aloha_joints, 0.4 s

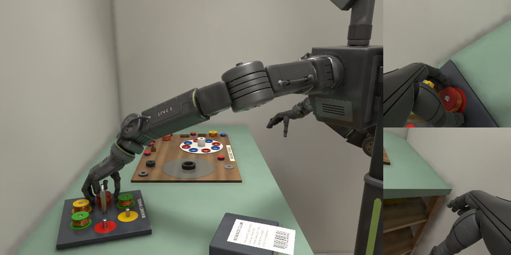R joints -10 12 -7 135 12 -71 23, 430 -146 13, 20 29 -93, 98 -5 20, 81, tips 13 -10 103, 18 89 104, 3 90 105, -11 90 102, -24 88 86. L joints 75 101 -101 77 62 -41 65, 322 744 31, 1 1 -100, -40 -92 -1, 47, tips 13 -9 105, 20 -69 105, 5 -69 105, -9 -34 52, -18 -33 48. Torso joints 714. Base. Camera -411 1044 430, 75 -61 -27, -63 -77 -1
[1.303, 1.756, -1.764, 1.352, 1.081, -0.717, 1.129, 0.58, 0.013, -0.009, 0.105, 0.020, -0.069, 0.105, 0.005, -0.069, 0.105, -0.009, -0.034, 0.052, -0.018, -0.033, 0.048, -0.175, 0.208, -0.118, 2.351, 0.207, -1.245, 0.401, 1.00, 0.013, -0.010, 0.103, 0.018, 0.089, 0.104, 0.003, 0.090, 0.105, -0.011, 0.090, 0.102, -0.024, 0.088, 0.086, 0.714, 0.000, 0.000, 0.000]

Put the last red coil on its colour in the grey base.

[1.392, 1.804, -1.676, 1.461, 1.069, -0.875, 1.049, 0.59, 0.013, -0.010, 0.105, 0.020, -0.069, 0.105, 0.005, -0.069, 0.105, -0.009, -0.034, 0.055, -0.018, -0.033, 0.048, -0.174, 0.208, -0.118, 2.352, 0.208, -1.247, 0.401, 1.00, 0.013, -0.010, 0.103, 0.018, 0.089, 0.104, 0.003, 0.090, 0.105, -0.011, 0.090, 0.102, -0.024, 0.088, 0.086, 0.714, 0.000, 0.000, 0.000]
